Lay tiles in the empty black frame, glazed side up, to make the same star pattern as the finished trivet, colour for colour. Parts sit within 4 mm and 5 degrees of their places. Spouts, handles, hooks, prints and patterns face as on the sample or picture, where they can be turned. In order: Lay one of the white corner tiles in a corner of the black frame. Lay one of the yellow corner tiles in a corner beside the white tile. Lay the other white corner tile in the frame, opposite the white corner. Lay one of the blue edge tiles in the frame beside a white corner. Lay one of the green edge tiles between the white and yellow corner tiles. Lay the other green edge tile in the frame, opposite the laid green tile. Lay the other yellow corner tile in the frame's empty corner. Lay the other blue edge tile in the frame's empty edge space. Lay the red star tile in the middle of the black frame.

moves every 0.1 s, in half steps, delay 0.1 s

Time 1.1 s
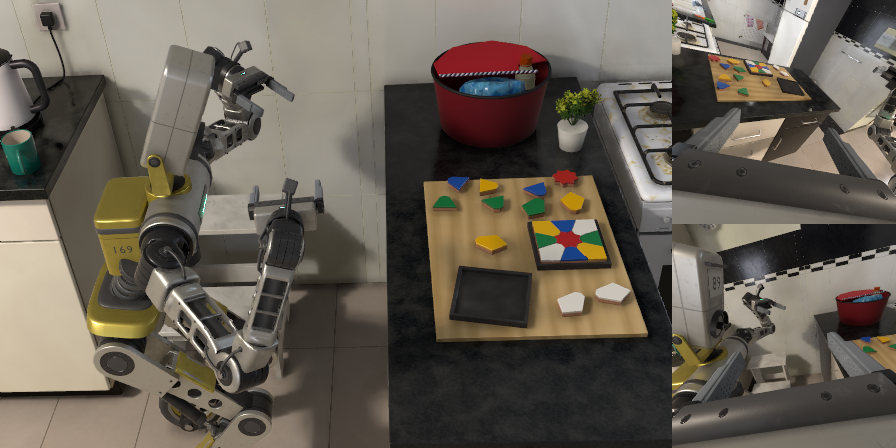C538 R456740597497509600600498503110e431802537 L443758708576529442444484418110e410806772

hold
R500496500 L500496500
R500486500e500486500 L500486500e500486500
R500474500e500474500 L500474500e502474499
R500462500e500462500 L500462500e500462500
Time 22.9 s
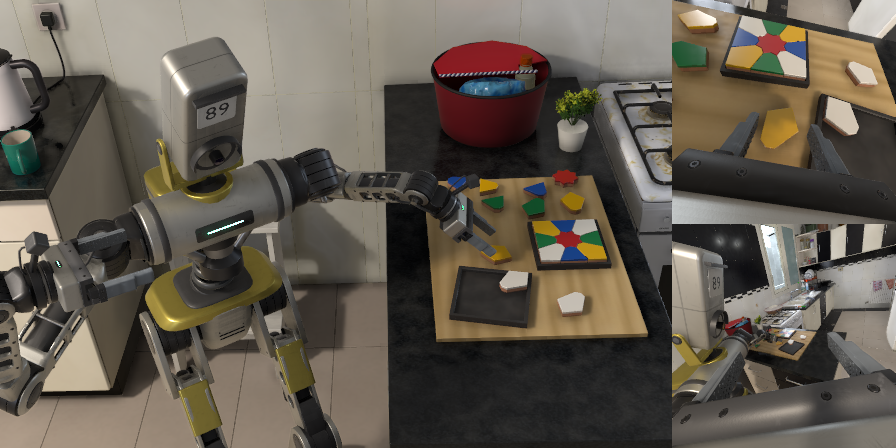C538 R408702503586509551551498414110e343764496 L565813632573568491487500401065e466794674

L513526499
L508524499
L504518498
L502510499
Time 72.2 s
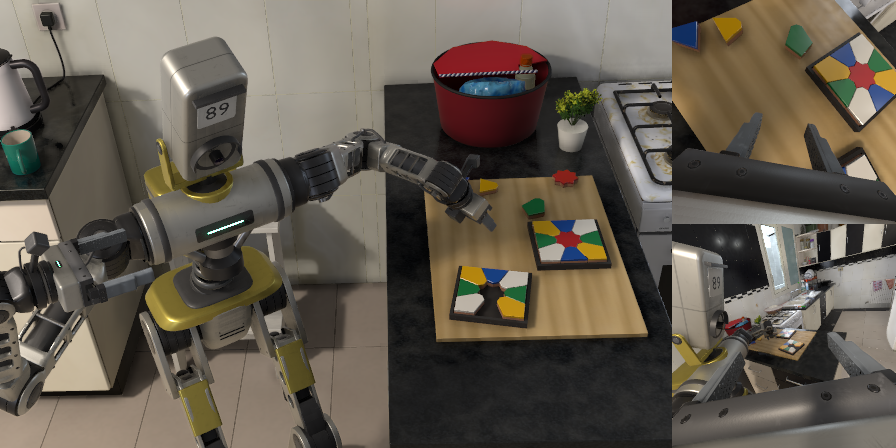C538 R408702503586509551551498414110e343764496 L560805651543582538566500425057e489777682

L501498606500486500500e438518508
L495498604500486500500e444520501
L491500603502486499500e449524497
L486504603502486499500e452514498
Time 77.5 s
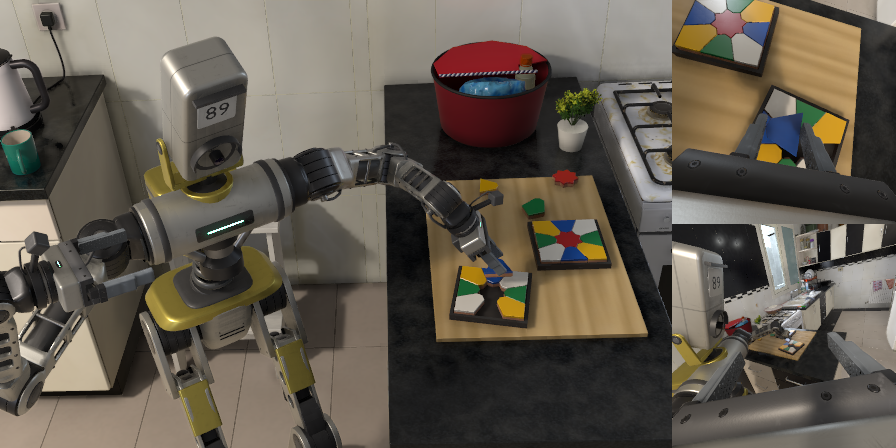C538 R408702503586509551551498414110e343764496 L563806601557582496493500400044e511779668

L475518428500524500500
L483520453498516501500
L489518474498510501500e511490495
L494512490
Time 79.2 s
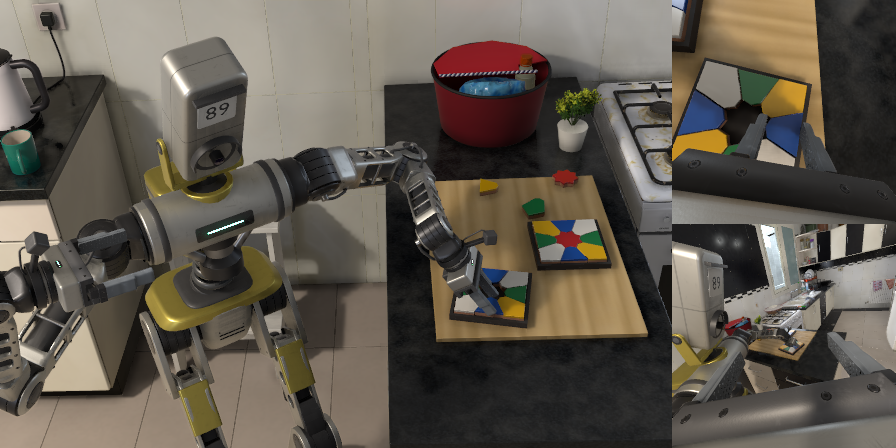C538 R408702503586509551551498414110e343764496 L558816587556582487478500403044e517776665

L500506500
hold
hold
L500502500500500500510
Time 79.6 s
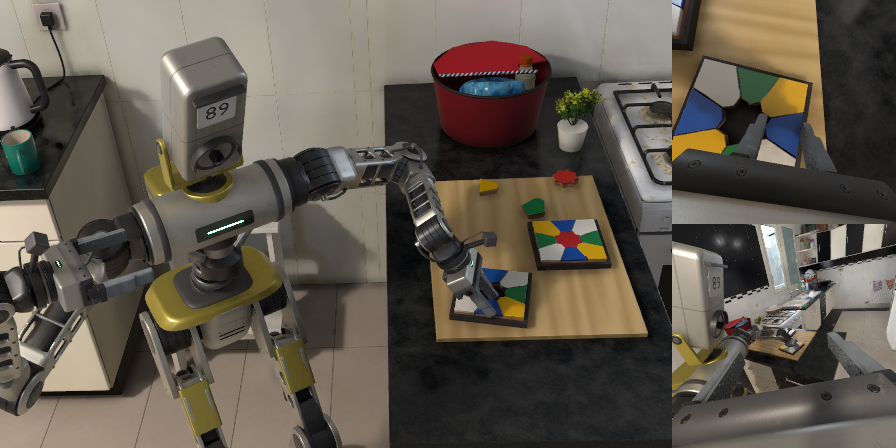C538 R408702503586509551551498414110e343764496 L558817586556582487478500403044e517776665

L500502500500500500509
hold
hold
L500492500
L500476500
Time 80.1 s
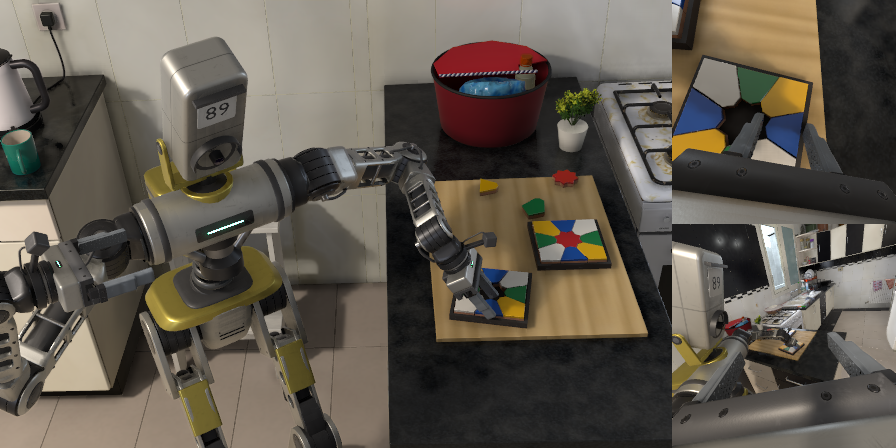C538 R408702503586509551551498414110e343764496 L558816587556582487478500403053e517776665

L510462518500498500500
L525456546499492498500
L539460573500488494523
L548468590499484492500e442516537
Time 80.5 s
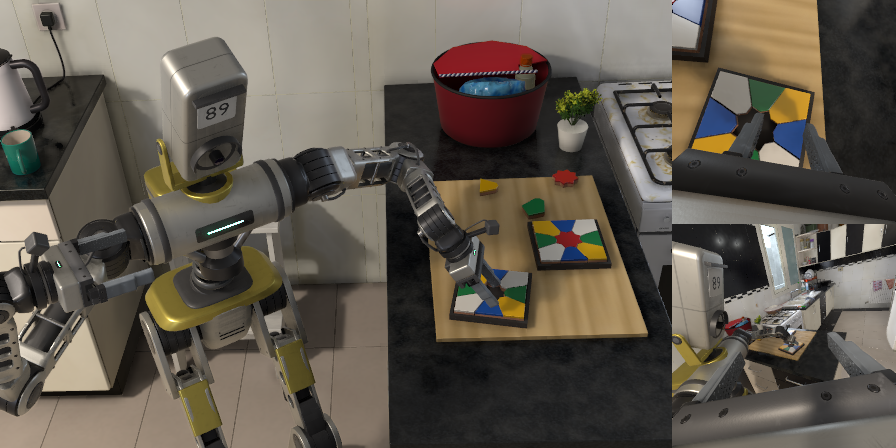C538 R408702503586509551551498414110e343764496 L563808595558581489482500402056e511779669

L552478600499482492500e441512535
L555484601501482491500
L556488603501482491500
L556490603501484491500
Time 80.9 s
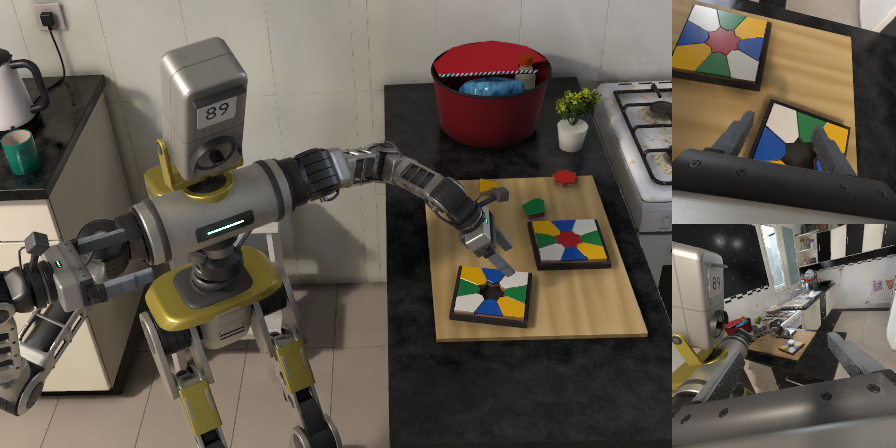C538 R408702503586509551551498414110e343764496 L573804614563578496494500400076e499781675

L554492603501484493500
L554494603501482491500e471522499
L554496603501482491500e478526494
L554498603501482491500e488512496
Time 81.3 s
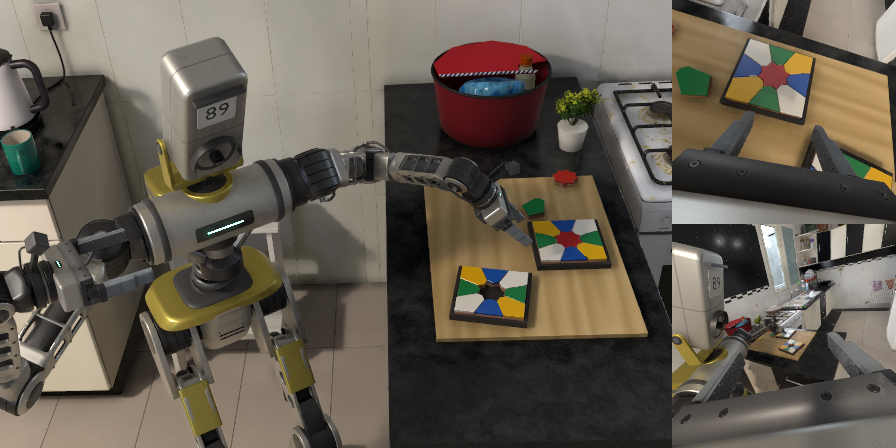C538 R408702503586509551551498414110e343764496 L586803639567574505508500400076e493785676

L556498603501482491500
L556500603501482493500
L553502601501482493500
L553502601502482490500
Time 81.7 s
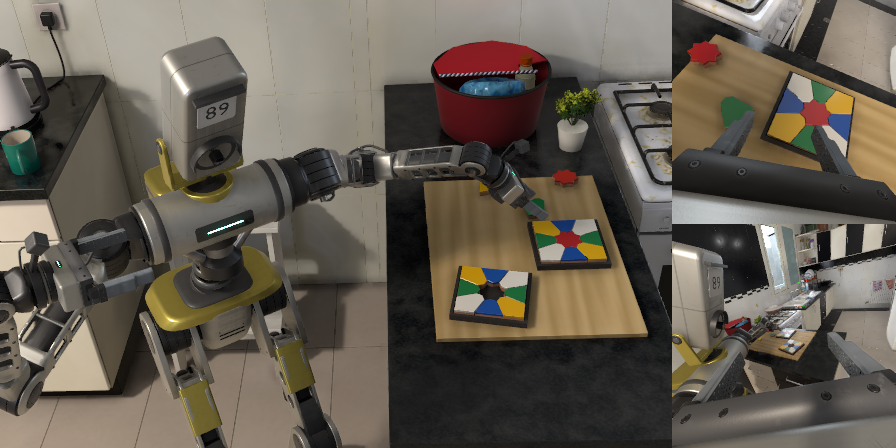C538 R408702503586509551551498414110e343764496 L597803662570570514520500402076e493785676

L556504603502482490500
L556506603503484492500
L555508601503484492500
L554512599503482492500
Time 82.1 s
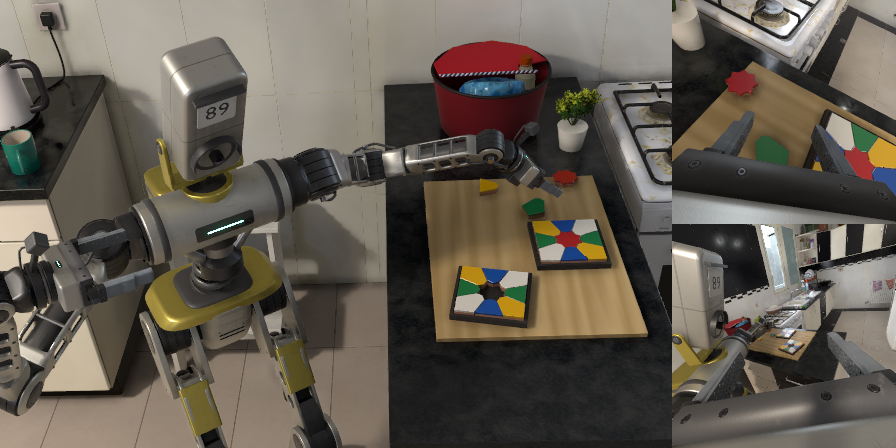C538 R408702503586509551551498414110e343764496 L607804681571566523531500405076e499783674

L551516591503484492500e542474491
L544520579503486492500e540472492
L533520560502488495500
L521522535
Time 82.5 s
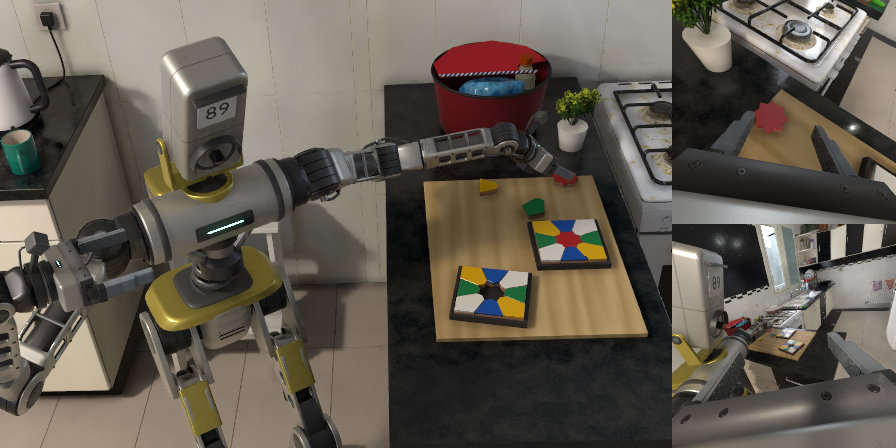C538 R408702503586509551551497414110e343764497 L617808700571562533542500409076e507778672

L512516514501498497500
hold
L502500499
hold
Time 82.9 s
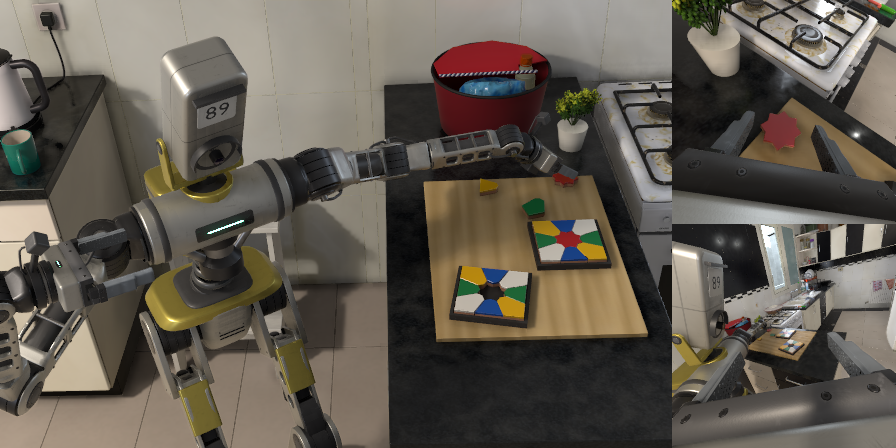C538 R408702503586509551551498414110e343764496 L619811704571561534543500410076e509778671

hold
L507510501
L513518505
L513524505
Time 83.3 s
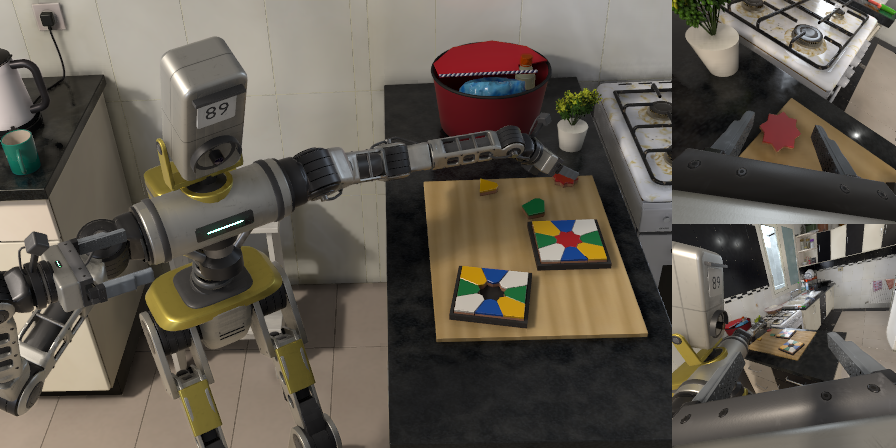C538 R408702503586509551551498414110e343764496 L620813704571561534543500410076e510778670

L509526505
L506520504
L503514501
L502506499
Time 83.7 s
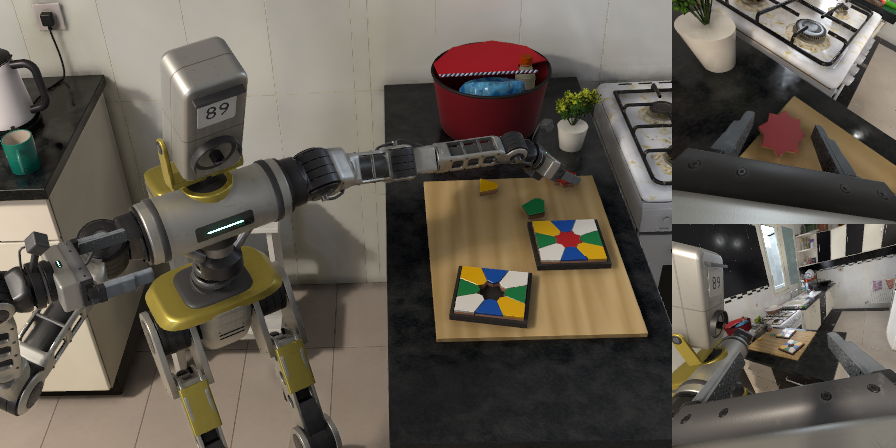C538 R408702503586509551551498414110e343764496 L622817705571561534543500410076e513778668

L500504500
hold
hold
L500500500500500500476
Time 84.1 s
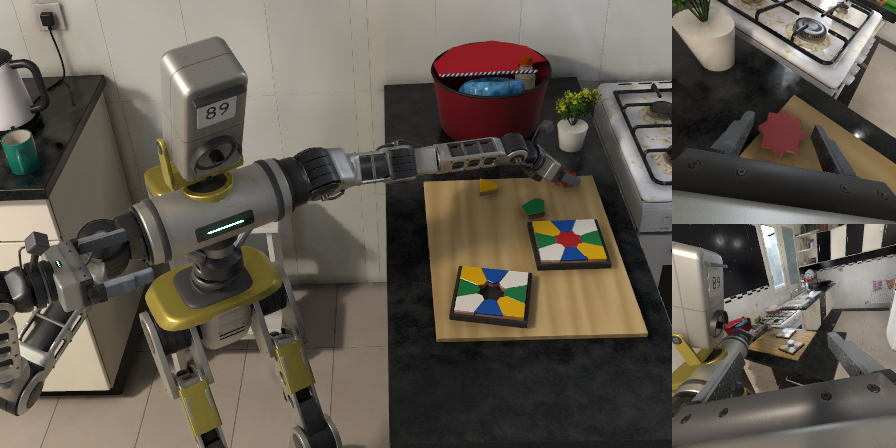C538 R408702503586509551551498414110e343764496 L622817705571561534543500410076e513778668

hold
hold
hold
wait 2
L500486500
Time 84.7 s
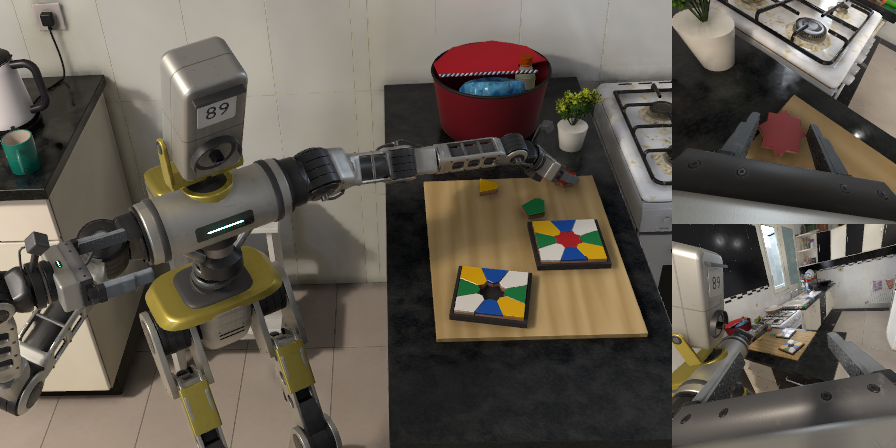C538 R408702503586509551551498414110e343764496 L622817705571561534543500410063e513778668

L498472496
L486460476500508500500
L471456451500514500500
L458462431500520500500
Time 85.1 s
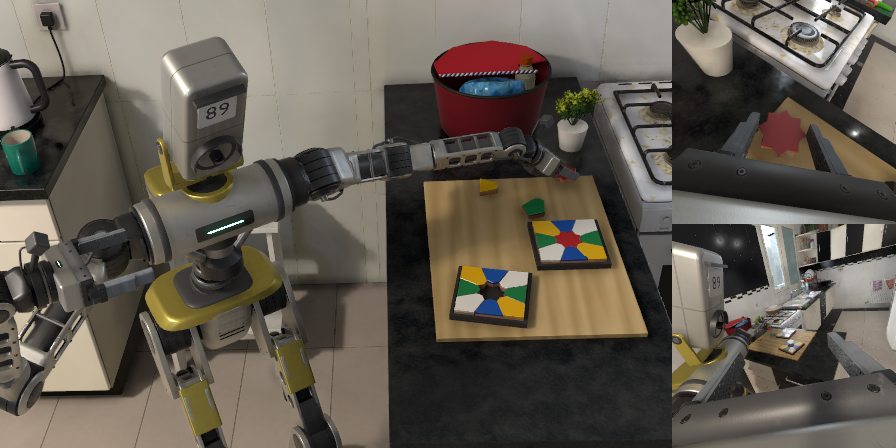C538 R408702503586509551551498414110e343764496 L619810700573561531539500408063e507778672

L451470414500526500500
L446480407500528500500
L445484404500528500500
L444490402500528500500e448528506
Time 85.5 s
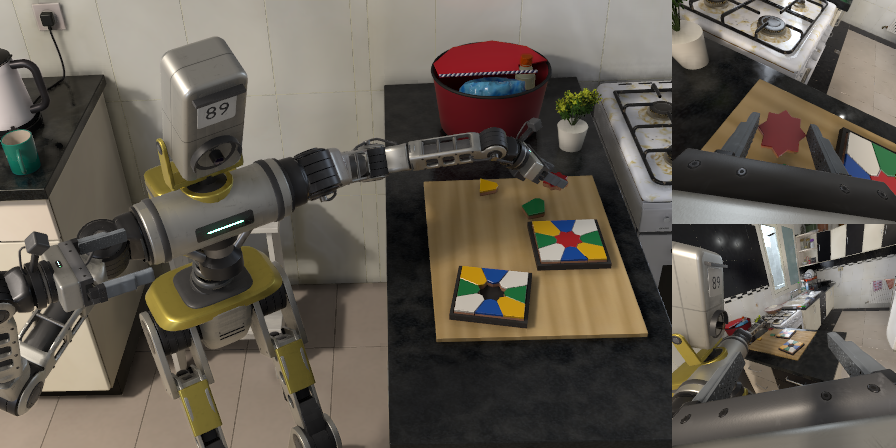C538 R408702503586509551551498414110e343764496 L606804678578561515518501402063e494782677

L444492402498528501500e453536496
L445494404498530501500e457528496
L444496402500530500500e460514502
L444498402500528500500
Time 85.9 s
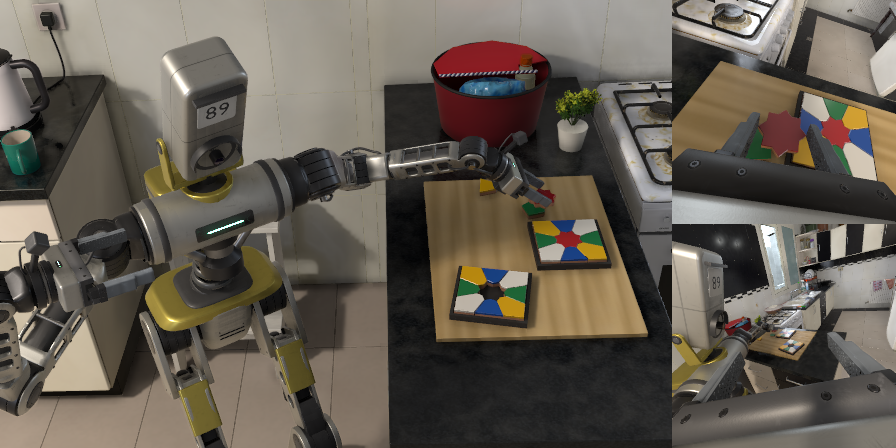C538 R408702503586509551551498414110e343764497 L596803660579561500500501400063e484788677

L444498402498528501500
L444500402498530501500e475528487
L444502402500530500500e478532483
L445502399500530500500e481518491
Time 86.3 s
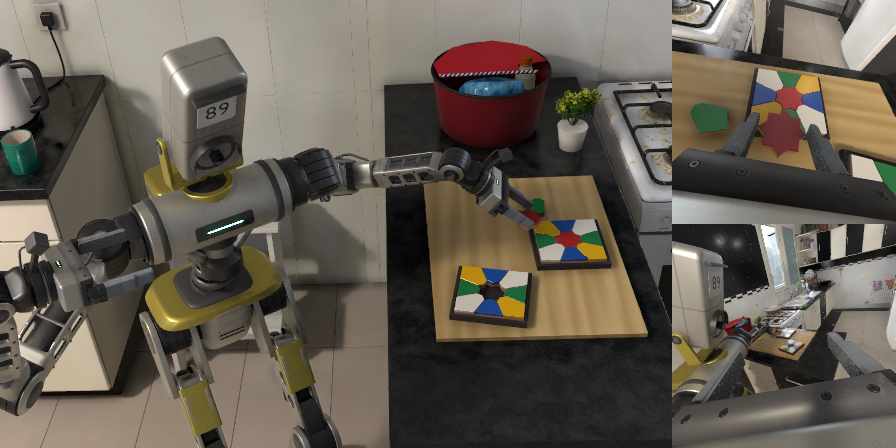C538 R408702503586509551551498414110e343764496 L584803640578561484479501402063e478792675

L444502402498528501500e485506495
L445506404498528501500e488504498
L445508404500528500500
L445510404500528500500
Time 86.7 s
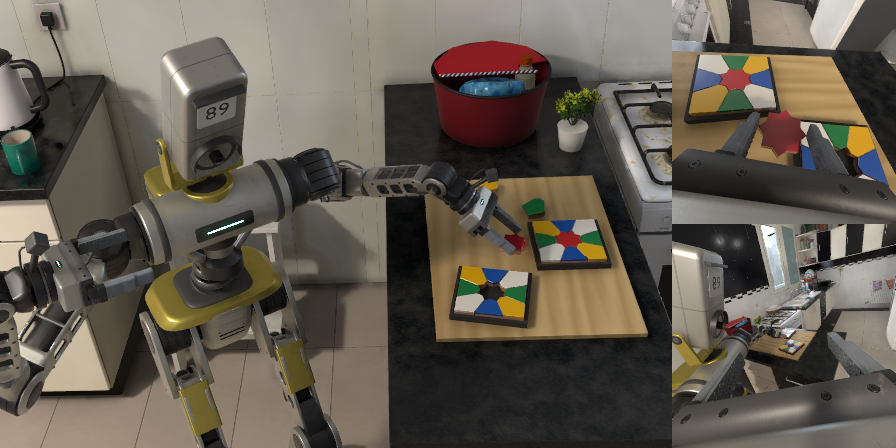C538 R408702503586509551551498414110e343764496 L572804619573561468460501408063e476794674

L446512407500528500500
L454516420498524501500
L462518434499520503500
L473520457501514502500
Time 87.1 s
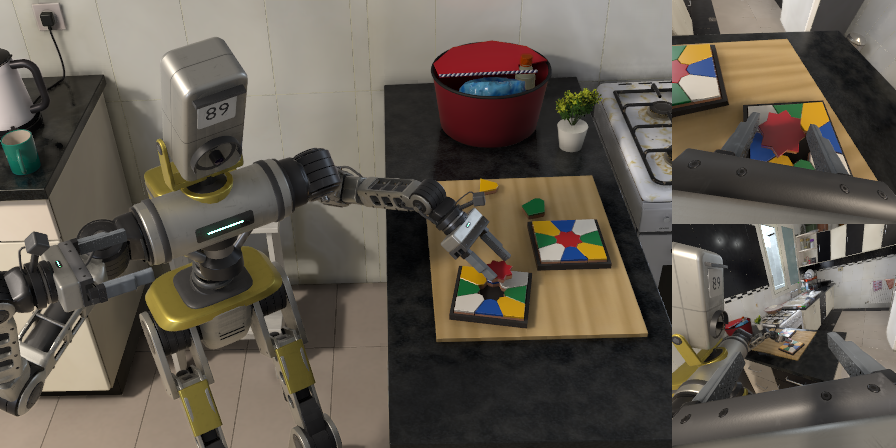C538 R408702503586509551551498414110e343764496 L562808600565561455443500418063e476796672

L486518476500508500500
L494512492
hold
L500500500
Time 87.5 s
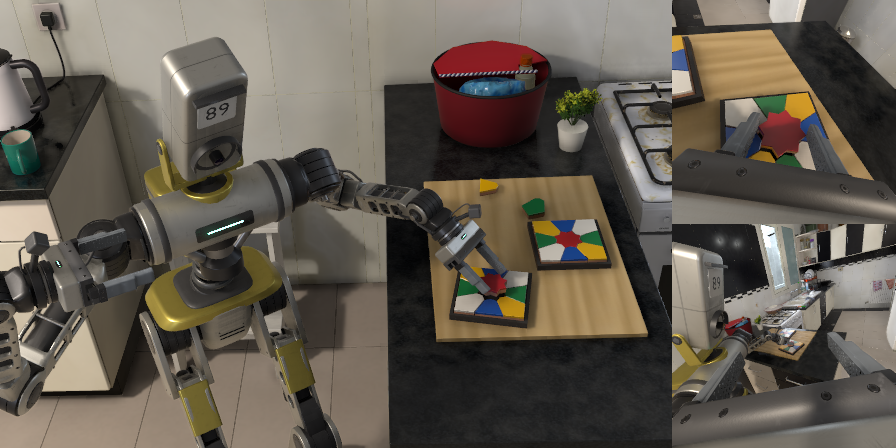C538 R408702503586509551551498414110e343764496 L561810598564561454441500419063e476797671

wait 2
L500502500e502494504
L500508500
L501512502
L500512500
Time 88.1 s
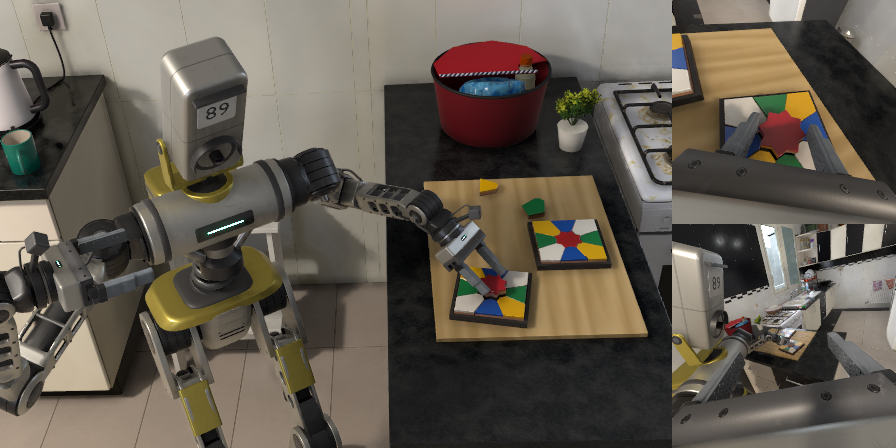C538 R408702503586509551551498414110e343764496 L561812598564561454441500419063e475797672

L500510500
L500510500
L500510500
L500508500
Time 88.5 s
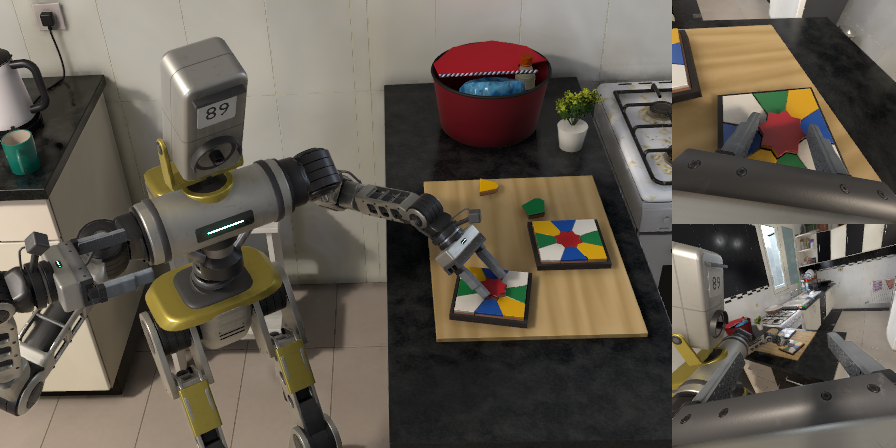C538 R408702503586509551551498414110e343764496 L561814598564561454441500419063e474797671

L500506500
L500504500
hold
hold
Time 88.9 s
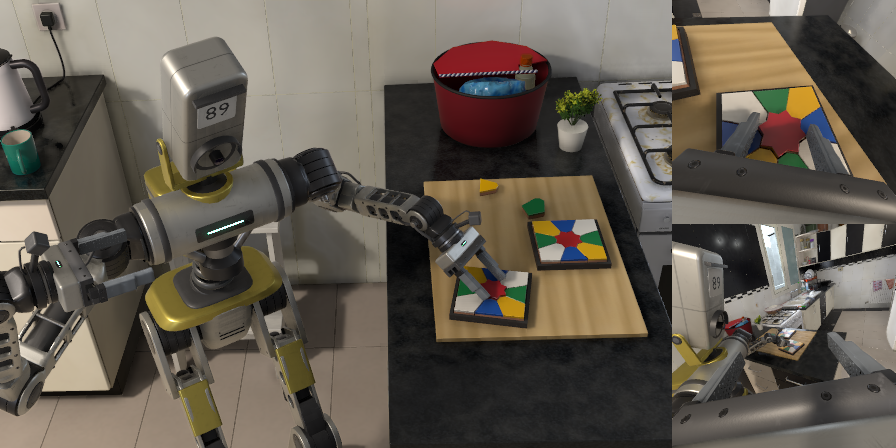C538 R408702503586509551551498414110e343764496 L561815598564561454441500419063e474798671

hold
L500500500500500500510
L500500500500500500509
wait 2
L498494501
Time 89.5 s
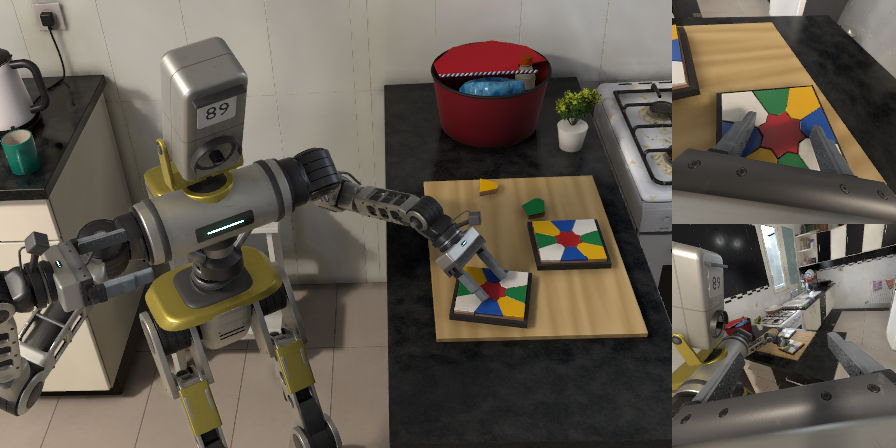C538 R408702503586509551551498414110e343764496 L561815598564561454441500419072e474798671

L498484501
L498464501500502500500
L500442504500506500500
L497426508500514500528
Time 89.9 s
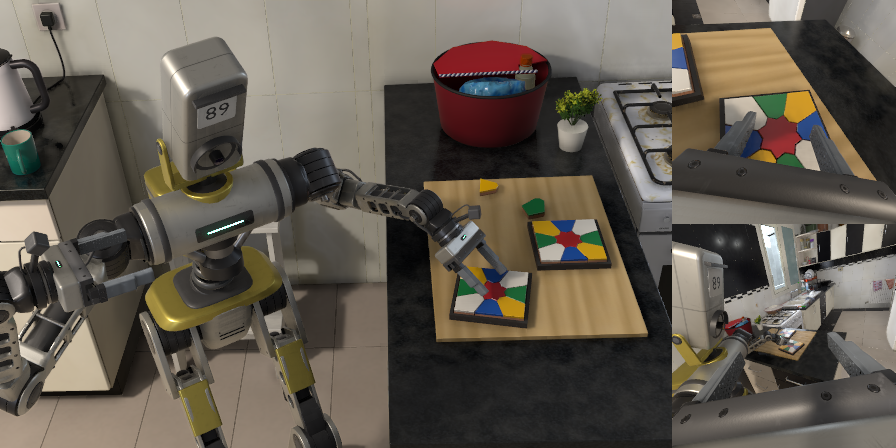C538 R408702503586509551551498414110e343764496 L560807598563561452440500420072e477795673

L489418515500522500500e519472520
L481420517500526500500e510486509
L478434514500526500500e506500500
L480456508500522500500e505504496
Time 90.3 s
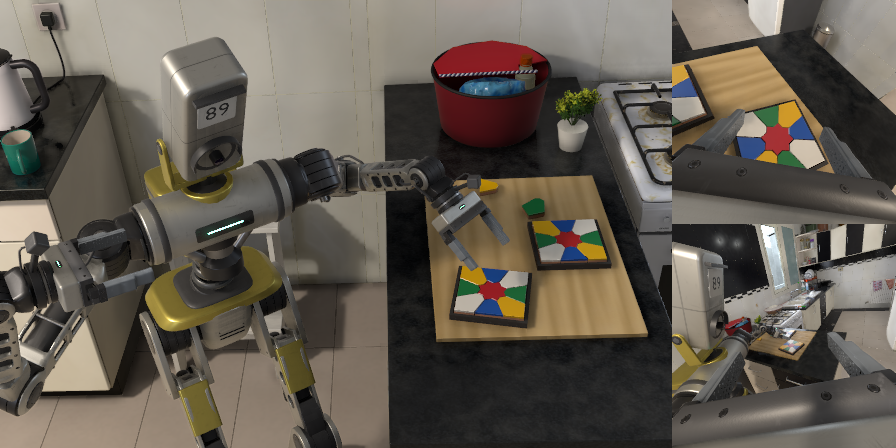C538 R408702503586509551551498414110e343764496 L556790602553561441426500433100e480791676

L485474506500514500500
L490486502500508500500
hold
hold
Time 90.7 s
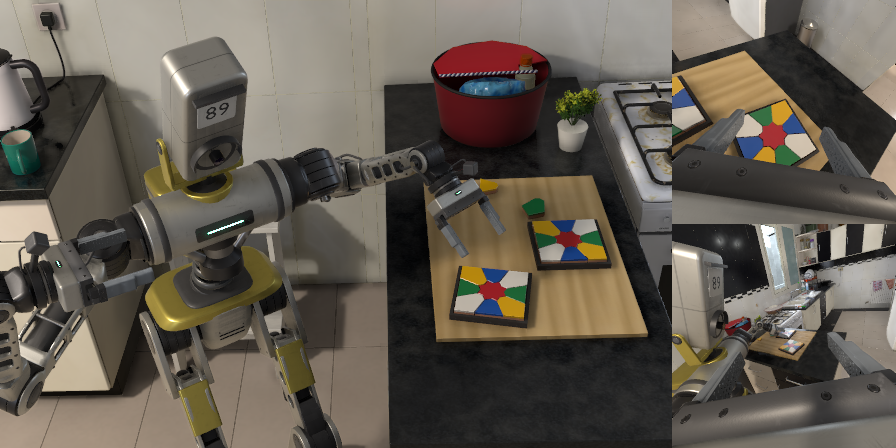C538 R408702503586509551551498414110e343764496 L554787602549561438422500437100e480791676

hold
hold
hold
hold
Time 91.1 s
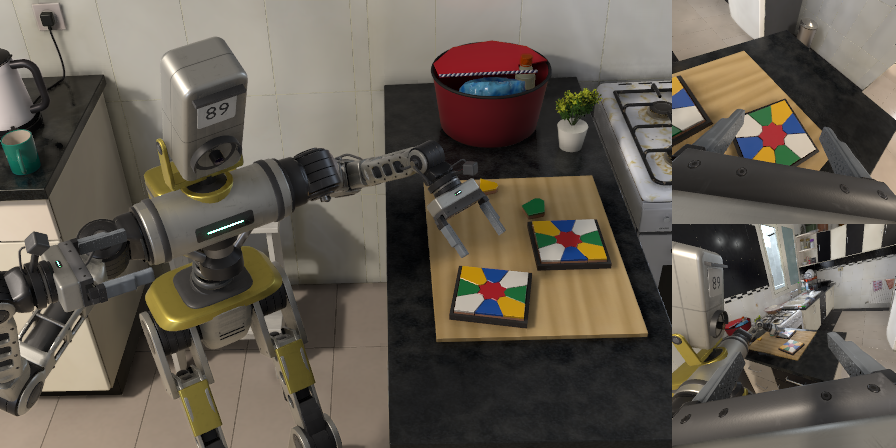C538 R408702503586509551551498414110e343764496 L554787602550561438422500437100e480791676

hold
hold
hold
